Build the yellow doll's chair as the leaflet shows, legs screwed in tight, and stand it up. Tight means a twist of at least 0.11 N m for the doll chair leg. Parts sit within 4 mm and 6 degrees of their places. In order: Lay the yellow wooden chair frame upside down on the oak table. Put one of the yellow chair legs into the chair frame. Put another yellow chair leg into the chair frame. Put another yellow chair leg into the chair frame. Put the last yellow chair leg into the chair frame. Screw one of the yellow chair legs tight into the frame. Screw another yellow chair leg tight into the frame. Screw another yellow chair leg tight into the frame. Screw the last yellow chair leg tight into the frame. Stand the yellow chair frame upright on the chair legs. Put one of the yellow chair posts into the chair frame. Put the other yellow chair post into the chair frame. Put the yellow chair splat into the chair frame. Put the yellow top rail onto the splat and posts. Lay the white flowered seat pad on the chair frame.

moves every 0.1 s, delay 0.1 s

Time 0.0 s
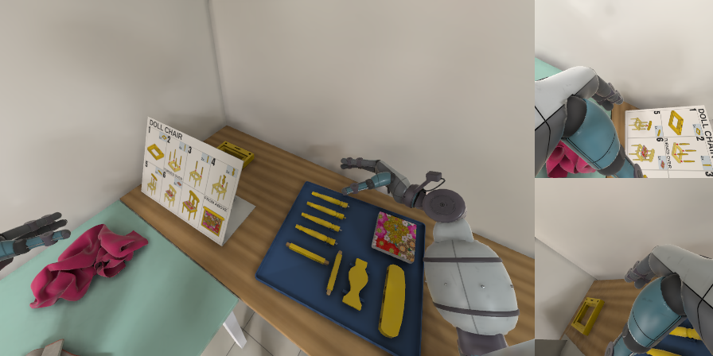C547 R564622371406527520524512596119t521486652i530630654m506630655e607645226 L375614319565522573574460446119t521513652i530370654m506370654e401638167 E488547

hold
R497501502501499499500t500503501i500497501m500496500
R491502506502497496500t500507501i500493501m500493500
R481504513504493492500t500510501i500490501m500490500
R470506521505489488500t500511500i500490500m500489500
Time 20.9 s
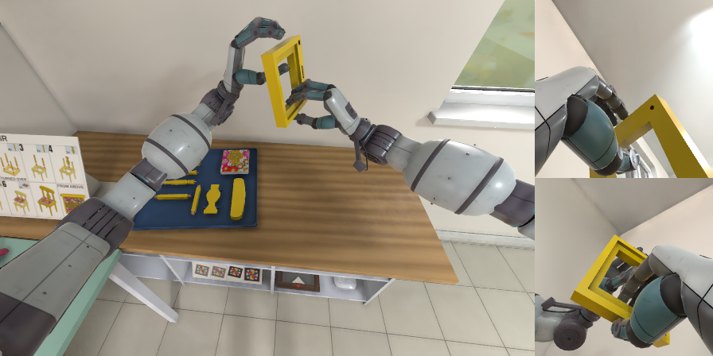C546 R520571390412522542479402508022t521534653i529577654m506577654e643578280 L506540394595475481523597488048t522477653i530409655m506408654e407604313 E506546

Lt500496500i500506500m500505500
Lt500496500i500506500m500505500
Lt499495500i500506500m500505500
Lt499495500i500506500m500505500
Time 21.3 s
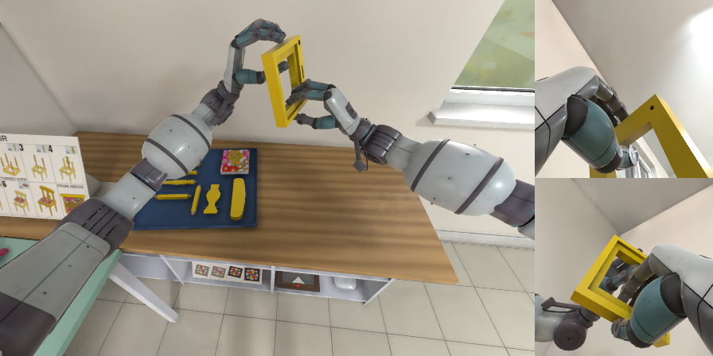C546 R520571390412522542479402508022t521534653i529577654m506577654e643577280 L506540394595475481523597488037t522473653i530416655m506414654e407604313 E506546

Lt500495500i500506500m500505500
Rm500489496 Lt500495500i500501500m500505500
Lt500495500m500505500
Lt500495498i500507498m500502499
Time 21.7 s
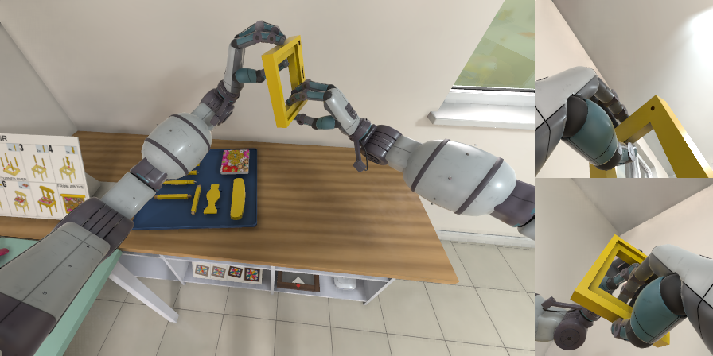C546 R520571390412522542479402508022t521534653i529577654m506577654e643578280 L506540394595475481523597488027t521467654i530420655m506419655e407604313 E506546

Lt502483495i500516495m500505497
Lt503471490i499523492m500510495
Lt503467488i499524491m500511495
Lm501510496
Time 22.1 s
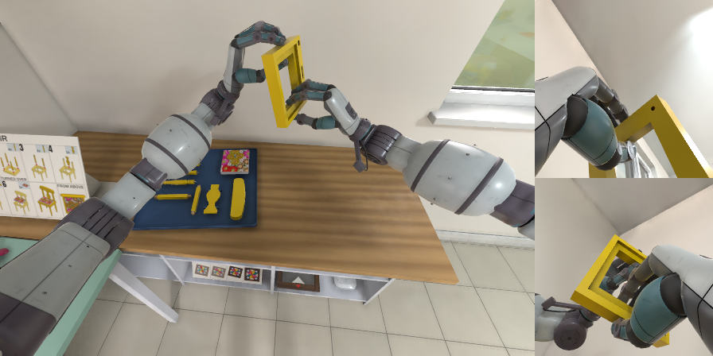C546 R520571390412522543479402508022t521534653i529577654m505577654e643578280 L506540394595475481523597488024t521465653i530422655m506421654e407604313 E506546

Lt504468489
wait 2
Rt501525492i500484494m501492496
Rt500509498i500495498m500497499
Rt500499500i500501500m500501500
hold
Ri500501500m500501500
Rt500501500i500501500m500502500
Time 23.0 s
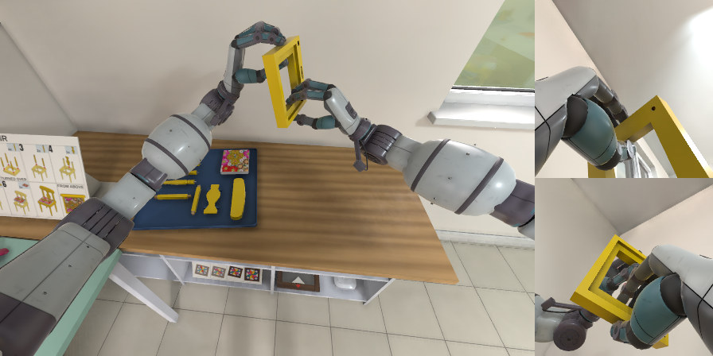C546 R520571390412522542479402508027t521530654i529578654m505578654e643577280 L506540394595475481523597488023t521465653i529422655m506421654e407604313 E506546

Rt500499499i500503500m500503500
Rt500496499i500507500m500508500
Rt501493499i500510500m500510500
Rt501493499i501510500m500509500
Rt500497500
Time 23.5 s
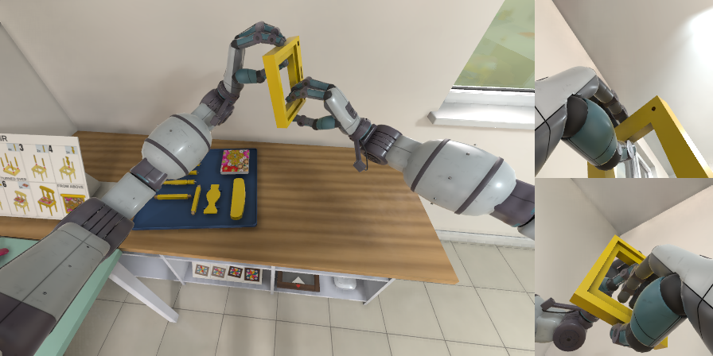C546 R520571390412522542480402508038t521526653i529585654m505586654e643578280 L506540394595476481523597488023t521465653i529422655m506421654e407604313 E506546

Rt500501500
hold
hold
R505499498
R512497495499499500500 L501500500500499500500
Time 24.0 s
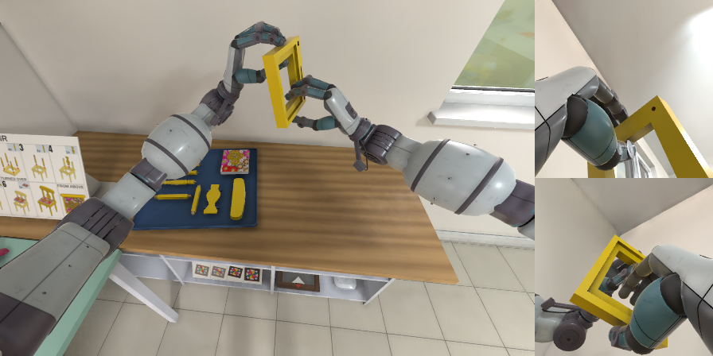C546 R520571390412522542480402508046t522525653i530591654m505591654e643578280 L506540394595476481523597488023t521465653i529422655m506421654e407604313 E506546

R523494489 L503503500499497501500
R532494484499500499500 L507508501498493502500
R536501482499502498500 L513515502497487504500
R535510483497502497500 L519519502496482505500
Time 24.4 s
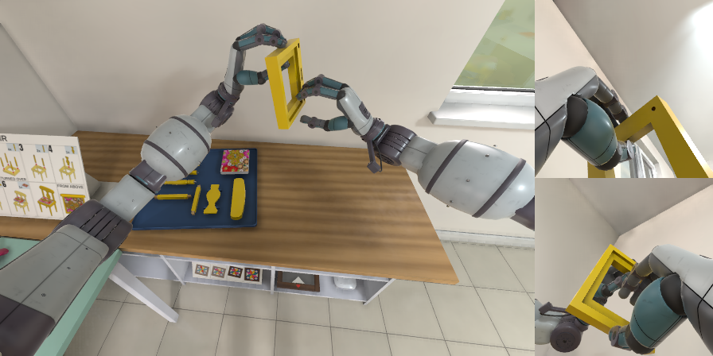C546 R529570386412523542479403509046t522525653i530591654m505591654e649574274 L508542394596477486521597488023t521465653i529422655m506421654e406606311 E506546

R531524485495503495500 L521524502495480506500
R528534488493505494500 L522526502495479508500
R526541489492506493500 L523529502495479511500
R527541489492506493500e513492476 L523531500495480513500
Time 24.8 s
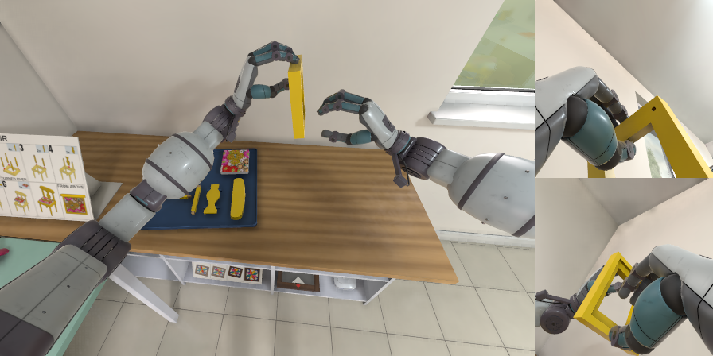C546 R543579379416531545473405517046t522525653i530591654m505591654e656571262 L517552397598486514516598487023t521465653i529422655m506421654e405615303 E506546

R526541488493505492500 L522533499495482514500
R526542488493505492500 L522535498495483516500
R526542489492506492500 L522536496496484518500
R526542489492506492500 L521538493496486519500
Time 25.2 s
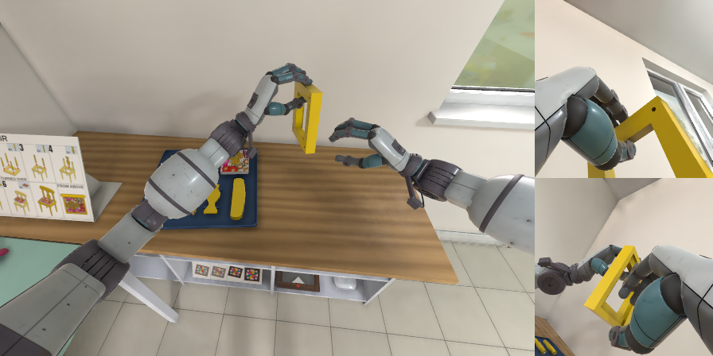C546 R554597375424545548465411529046t522525653i530591654m505591654e661568252 L526566398591508540500598482023t521465653i529422655m506421654e404622296 E506546

R526541489492506492500 L520538491495489521500
R526542488492506492500 L520539491495490522500
R525542489492506492500 L519539489496492522500
R526542489492506492500 L519541486495495523500
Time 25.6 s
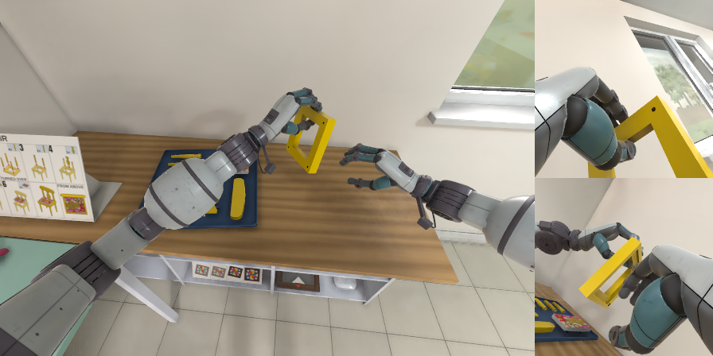C546 R566615370434558548459419542046t522525653i530591654m505591654e664567244 L535584396577535553476593474023t521465653i529423655m506421654e400619296 E506546

R526542489492506492500 L517540484495498524500
R526541489492506492500e503496491 L515540483495500524500
R524540490492506493500e503496493 L514541482495502524500
R522536491493506493500 L514538480495503524500e497443538
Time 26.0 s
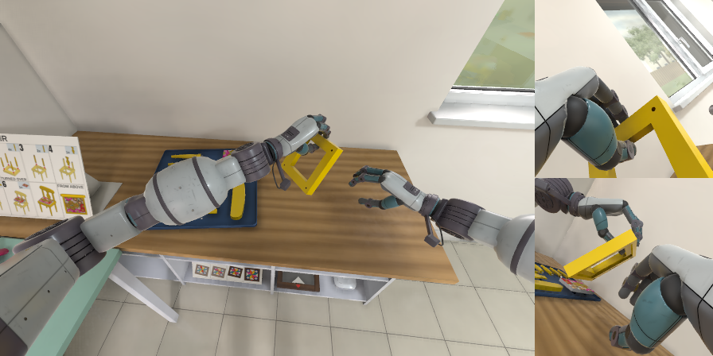C546 R577634366445570546455429555046t522525653i530591654m505591654e666566239 L541603390558561554449579466023t521465653i529423654m506422653e394606305 E506546

R517528493494504495500 L512537479495506524500e502441537
R511517495497502496500 L511535477495508523500e508441536
R505508498499501498500 L509536476494510523500m500508497e513443534
R501502499499501499500 L508535476494511522500e520444533
